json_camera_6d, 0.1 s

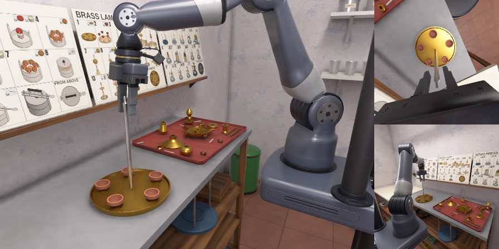R -160 -41 683, -8 97 24, 71 22 -67, 34. Base. Camera 427, 0 -95 -31
{"arm": {"position": [-0.160, -0.041, 0.683], "rotation": [0.699, -0.112, 0.706, 0.710, 0.225, -0.668], "gripper": 0.034}, "base": [0.000, 0.000, 0.000]}

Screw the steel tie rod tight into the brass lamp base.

{"arm": {"position": [-0.160, -0.042, 0.682], "rotation": [0.490, -0.231, 0.841, 0.871, 0.158, -0.465], "gripper": 0.034}, "base": [0.000, 0.000, 0.000]}
